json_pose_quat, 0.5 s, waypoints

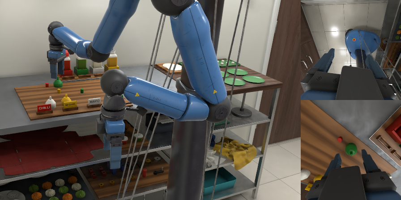R 334 -653 73, 0 0 -100, -49 -87 0, 62. L 222 216 114, 0 0 -100, 0 -100 0, 94. Base. Camera 405 1133 673, -28 -88 -38, -96 27 7
{"right": {"position": [0.334, -0.653, 0.073], "rotation": [0.001, 0.967, -0.255, 0.000], "gripper": 0.062}, "left": {"position": [0.222, 0.216, 0.114], "rotation": [0.000, -1.000, 0.000, 0.000], "gripper": 0.094}, "base": [0.000, 0.000, 0.000]}

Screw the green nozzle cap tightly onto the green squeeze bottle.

{"right": {"position": [0.334, -0.654, 0.026], "rotation": [0.002, 0.967, -0.255, 0.001]}}
